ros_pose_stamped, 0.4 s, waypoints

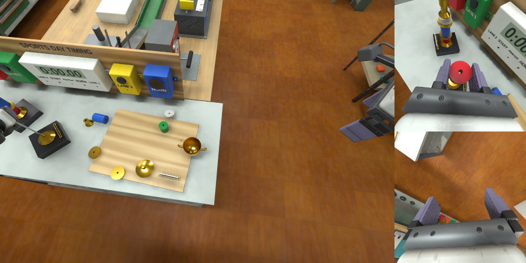R 441 -329 1295, 6 6 -100, 75 -66 1, 94. L 454 709 1095, 62 58 -53, 68 -73 0, 40. Base. Camera 220 6 1625, 42 4 -91, 10 -99 0
right_pose: {position: {x: 0.4406, y: -0.3294, z: 1.2945}, orientation: {x: -0.910, y: -0.412, z: -0.041, w: 0.014}}
right_gripper: {position: 0.0940}
left_pose: {position: {x: 0.4536, y: 0.7090, z: 1.0954}, orientation: {x: -0.815, y: -0.320, z: -0.450, w: 0.176}}
left_gripper: {position: 0.0396}
base: {forward: 0.0000, left: 0.0000, turn_left: 0.000}

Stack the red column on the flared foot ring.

right_pose: {position: {x: 0.4406, y: -0.3294, z: 1.2946}, orientation: {x: -0.910, y: -0.411, z: -0.041, w: 0.015}}
left_pose: {position: {x: 0.4533, y: 0.7097, z: 0.9930}, orientation: {x: -0.812, y: -0.326, z: -0.455, w: 0.167}}
left_gripper: {position: 0.0303}
base: {forward: 0.0000, left: 0.0001, turn_left: 0.000}
